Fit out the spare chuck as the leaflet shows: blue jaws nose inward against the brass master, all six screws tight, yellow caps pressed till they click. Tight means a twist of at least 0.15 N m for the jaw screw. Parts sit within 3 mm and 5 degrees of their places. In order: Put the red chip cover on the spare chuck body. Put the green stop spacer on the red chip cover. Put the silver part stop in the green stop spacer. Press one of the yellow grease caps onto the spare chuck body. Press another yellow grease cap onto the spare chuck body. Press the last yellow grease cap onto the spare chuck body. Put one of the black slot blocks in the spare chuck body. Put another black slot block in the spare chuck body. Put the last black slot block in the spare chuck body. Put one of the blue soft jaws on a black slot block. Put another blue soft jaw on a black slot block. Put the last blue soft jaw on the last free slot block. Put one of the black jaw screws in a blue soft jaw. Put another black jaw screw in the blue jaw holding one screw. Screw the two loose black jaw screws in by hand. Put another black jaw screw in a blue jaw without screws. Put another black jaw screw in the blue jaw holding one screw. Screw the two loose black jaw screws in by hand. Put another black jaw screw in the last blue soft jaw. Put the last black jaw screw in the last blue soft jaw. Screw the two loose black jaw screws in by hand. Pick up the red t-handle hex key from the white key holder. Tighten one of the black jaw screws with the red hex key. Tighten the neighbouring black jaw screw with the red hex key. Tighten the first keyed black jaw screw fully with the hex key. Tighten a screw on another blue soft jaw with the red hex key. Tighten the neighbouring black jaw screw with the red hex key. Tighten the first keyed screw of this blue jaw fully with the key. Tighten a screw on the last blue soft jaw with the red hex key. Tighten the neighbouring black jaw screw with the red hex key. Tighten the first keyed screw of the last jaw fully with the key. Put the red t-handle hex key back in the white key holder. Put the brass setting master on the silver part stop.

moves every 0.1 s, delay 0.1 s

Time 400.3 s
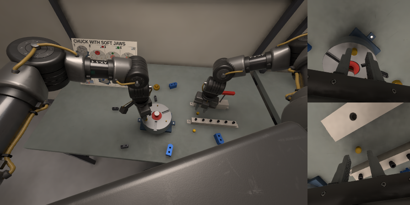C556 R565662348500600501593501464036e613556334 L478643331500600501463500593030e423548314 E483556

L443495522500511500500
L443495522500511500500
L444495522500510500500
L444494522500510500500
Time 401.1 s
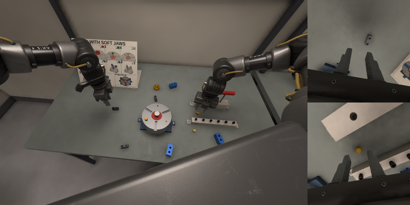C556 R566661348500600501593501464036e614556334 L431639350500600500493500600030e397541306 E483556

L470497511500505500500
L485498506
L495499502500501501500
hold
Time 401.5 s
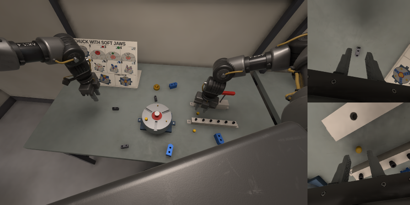C556 R566662348500600501593501464036e613556334 L420638354500600500499500600030e395540305 E483556

hold
R500512499499500500500 L500500500
R500523499
R500525500
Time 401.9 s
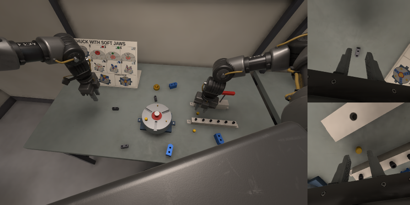C556 R566665348500600500593500464036e612559335 L420638354500600500500500600030e395540306 E483556

R500519501500500500464
R500511500
hold
hold
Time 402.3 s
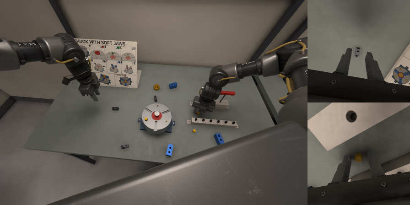C556 R566672347500600500593500464028e610562335 L420638354500600500500500600030e395540305 E483556

hold
hold
R499498500
R493488497
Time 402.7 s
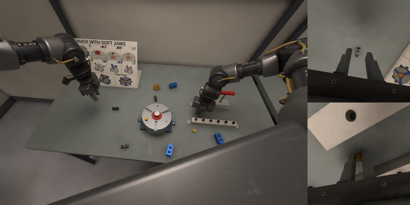C556 R566672348500600500593500464014e611562335 L420638354500600500500500600030e395540305 E483556

R483477494
R468471488
R456472483e466485521
R449472480e457485524
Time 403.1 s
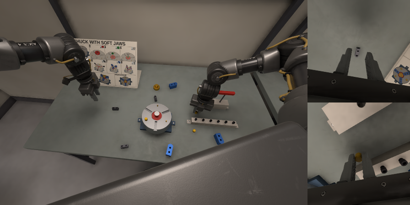C556 R556662344499600500593501463014e603557340 L420638354500600500500500600030e395540306 E483556

R448473478
R448474476
R449476475
R449476475
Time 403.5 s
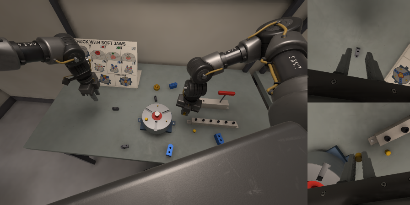C556 R534651335500600500593500464014e583552349 L420638354500600500500500600030e395540305 E483556

R451479476e438484511
R463490482e452491506
R475500488
R488503494
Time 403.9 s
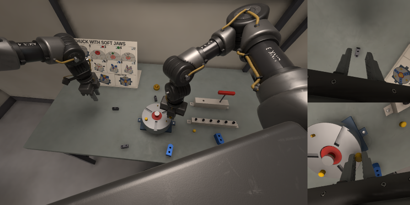C556 R516644326500600500593500464014e563548352 L420638354500600500500500600030e396540306 E483556

hold
hold
hold
R499508500
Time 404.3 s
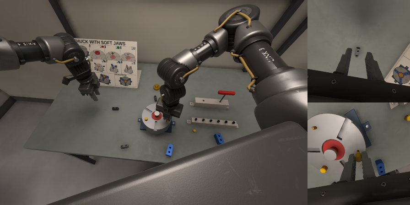C556 R514645325500600500593500464014e561549352 L420638354500600500500500600030e395540305 E483556

R499515500501500499500
R500516500
R500512501
R500511500
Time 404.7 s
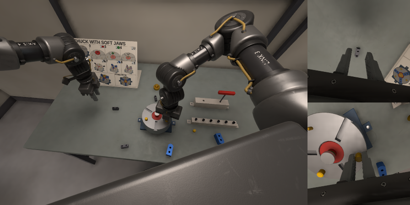C556 R514650325501600501593500464014e560554352 L420638354500600500500500600030e395540305 E483556

R500510500
R501508500500500500500
R501507500
R501503500
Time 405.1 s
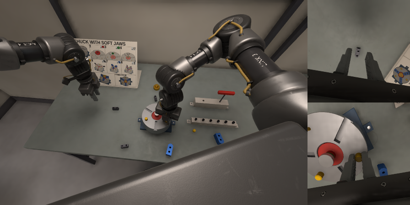C556 R514652326500600501593500464014e560555353 L420638355500600500500500600030e395540306 E483556

R501498500
R501497500
hold
hold
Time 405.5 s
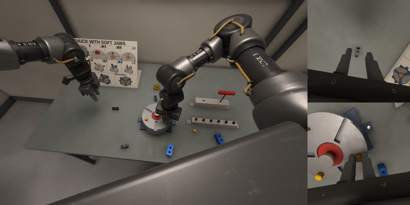C556 R514651325500600500593500464014e560554352 L420638354500600500500500600030e395540305 E483556

hold
R501497500500500499516
hold
hold
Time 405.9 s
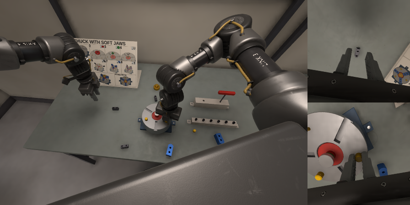C556 R514652325500600500593500464019e560555352 L420638354500600500500500600030e395540305 E483556

R500497500500500500500
R501497500500500500505
R504488500
R511480499
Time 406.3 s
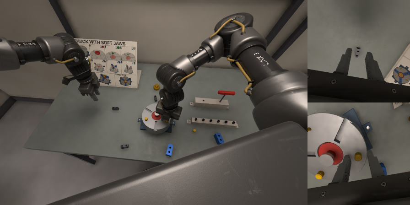C556 R515649325501600500593500464035e561552352 L420638354500600500500500600030e395540305 E483556

R530487496
R549502494
R558515492e557512490
R558522492e560518485
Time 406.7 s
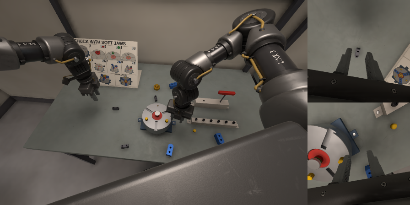C556 R532648323500600500593500464035e579552350 L420638354500600500500500600030e395540306 E483556

R555524491e560520480
R549524491e557520476
R536523493e544518479
R522521496e527514486
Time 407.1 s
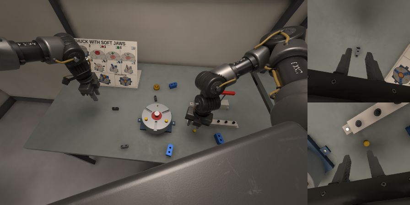C556 R552658320500600500593500464035e602560341 L420638354500600500500500600030e395540305 E483556

R510513498
hold
hold
hold
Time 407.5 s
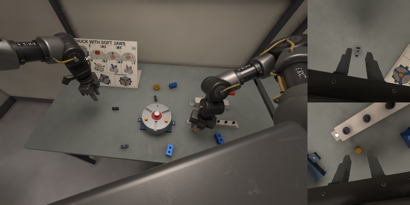C556 R555662319501600500593500464035e604562339 L420638354500600500500500600030e395540305 E483556

hold
hold
R500512500
R500523500500500501500
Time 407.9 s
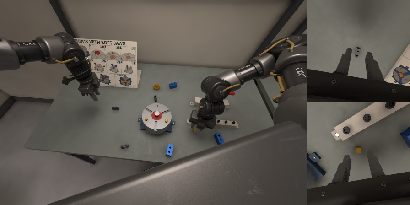C556 R555663319501600500593500464035e604564339 L420638354500600500500500600030e395540305 E483556

R500524500
R500519501500500501464
R500510500
R500503499500500500500
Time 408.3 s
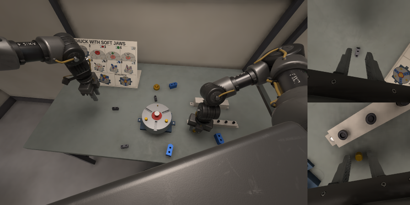C556 R555672319500600500593500464030e605570337 L420638354500600500500500600030e395540305 E483556

R500500500
hold
hold
R499498501
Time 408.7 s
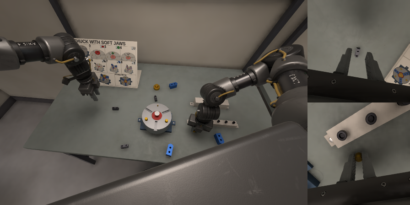C556 R555672319500600500593500464015e605570337 L420638354500600500500500600030e395540305 E483556

R493486504
R485474510
R471466519e470472520
R460464527
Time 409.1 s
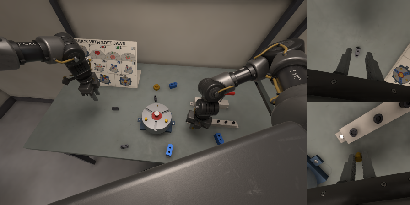C556 R548663324499600500593501464015e599563342 L420638354500600500500500600030e395540306 E483556

R453465530
R451467531
R449472531
R446477530
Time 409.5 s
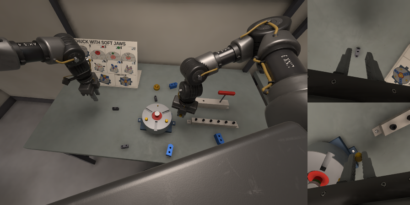C556 R528649337500600500593500464015e580552349 L420638354500600500500500600030e395540305 E483556

R444482529
R445487527e451489506
R457497520e460495503
R472504514
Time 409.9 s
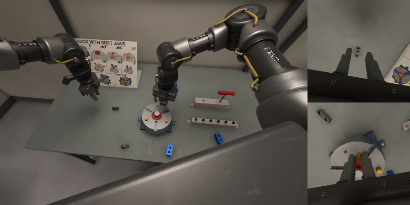C556 R506644348500600500593500464015e561547352 L420638354500600500500500600030e396540305 E483556

R488506506
R497503502
hold
hold
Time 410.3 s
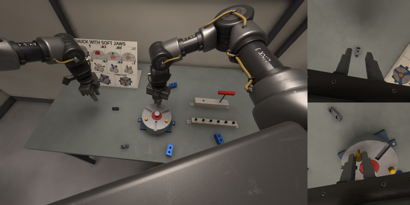C556 R502645350500600500593500464015e557549352 L420638354500600500500500600030e395540305 E483556

R500507500
R500514500
R501516500
R501512500501500500500
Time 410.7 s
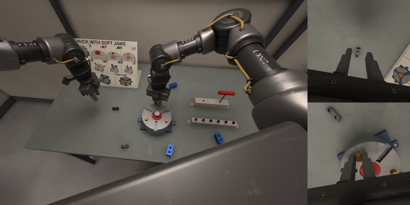C556 R503650350500600500593500464015e557552352 L420638354500600500500500600030e395540305 E483556

R501510500
R501510500
R501508500
R501507500
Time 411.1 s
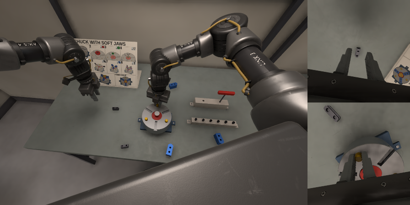C556 R503652350500600501593501464015e556554353 L420638355500600500500500600030e395540306 E483556

R501502500
R501498500
R501497500
hold
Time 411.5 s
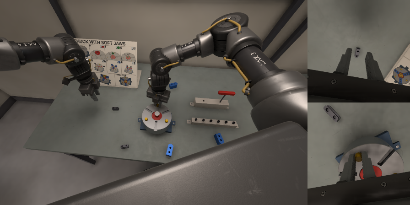C556 R503652349500600500593500464015e557553352 L420638354500600500500500600030e395540305 E483556

hold
hold
R501497500500500499515
hold
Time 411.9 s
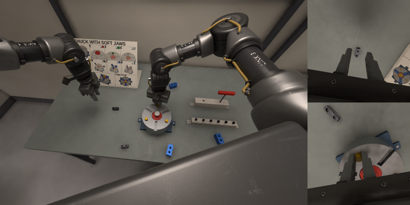C556 R503652349500600501593500464015e556554352 L420638354500600500500500600030e395540305 E483556

hold
hold
R499497499
R496486497500502500500
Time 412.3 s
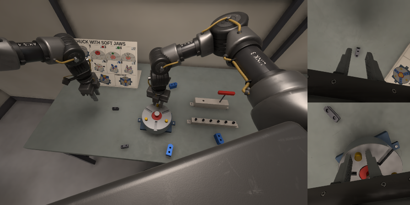C556 R503651350500600501593500464030e556553352 L420638354500600500500500600030e395540306 E483556

R491475493500505500500
R478475480500513500500
R464482465500521500503e461485497
R458495457500525500500e448490493
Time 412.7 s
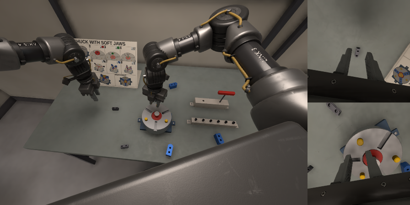C556 R494642341500600501585500447030e547547352 L420638354500600500500500600030e395540305 E483556

R458506455500526500500e448504491
R461515453499527500500e450517488
R463518454499526500500e451521485
R464521453500526500500e448517480
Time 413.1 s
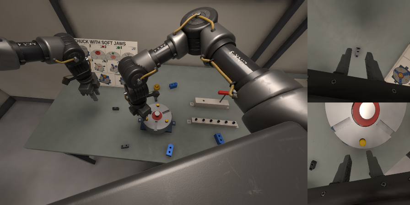C556 R477646322501600500559500419033e526552347 L420638354500600500500500600030e395540305 E483556

R464522454500526501500e448516476
R465522454500526501500
R468522457500524500500
R476520469500518500500
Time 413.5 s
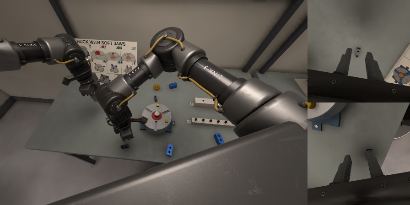C556 R463656303501600500526500403033e506561336 L420638354500600500500500600030e396540306 E483556

R485520481500511501500
R494512492500505501500
hold
hold
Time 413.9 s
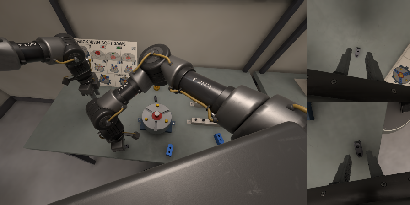C556 R458662298500600500515500401033e501566332 L420638354500600500500500600030e395540305 E483556

hold
R500509500
R501517500
R501519500
R500516501500499500467
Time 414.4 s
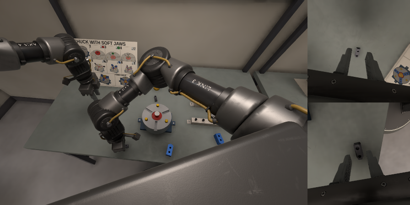C556 R459666298500600500515500401033e501571331 L420638354500600500500500600030e395540306 E483556

R500510500
hold
hold
hold
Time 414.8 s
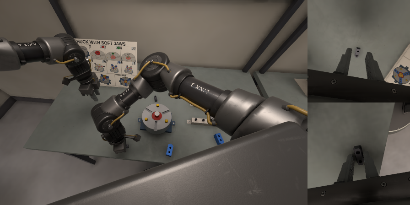C556 R458670298500600500516500401011e501572330 L420638354500600500500500600030e395540306 E483556

hold
R501498501500501500500
R502490507500503499500
R503481516500506498500
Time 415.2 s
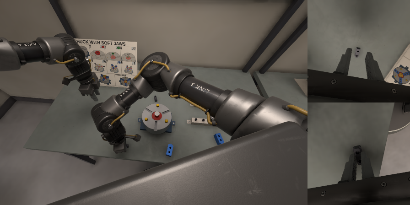C556 R459668299501600500514500401011e502571331 L420638354500600500500500600030e395540305 E483556

R506479532500512496500
R510482546500518494500e514482514
R512484553500521494500e515481514
R512483555500522494500e510473511
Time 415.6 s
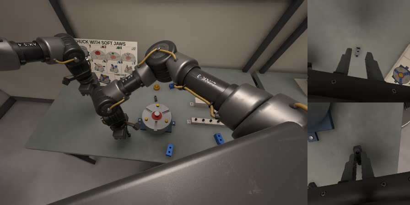C556 R462660317508600499491500400011e507563337 L420638354500600500500500600030e395540305 E483556

R512483554499521493500e508475507
R514483552498521493500e505481506
R519484551498522494500e509481506
R522485548498521494500
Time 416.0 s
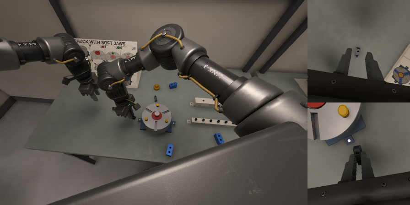C556 R469653339516598492460500408011e510554340 L420638354500600500500500600030e395540306 E483556

R523493540498518495500
R522502529498514496500
R517508512499507498500
R511509500500502499500
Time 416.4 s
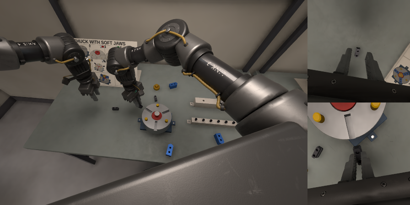C556 R477652351519597486442500419011e514555341 L420638354500600500500500600030e395540305 E483556

R505506496
hold
hold
hold
R503499497
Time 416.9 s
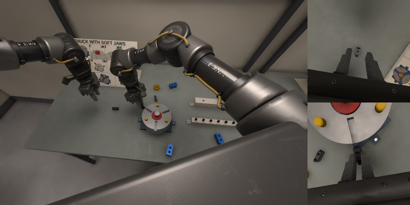C556 R479654351520597486442500419011e515556342 L420638354500600500500500600030e395540305 E483556

R505498494500501500500
R504498496
R502499499
R501501499
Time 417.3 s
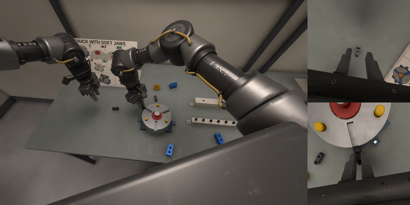C556 R480653349520597486441500419011e517555343 L420638354500600500500500600030e395540305 E483556

R501502499
R501501499502500503500
R502499499505500507500
R503498498507500510500
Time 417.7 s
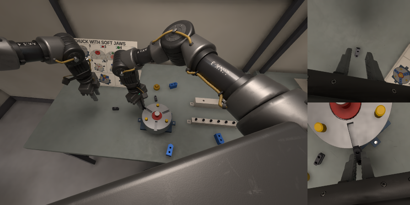C556 R481654349517598488441500419011e522555345 L420638354500600500500500600030e396540305 E483556

R504498498506500510500
R503498498506500509500
R502498498505500508500
R501499498503500505500
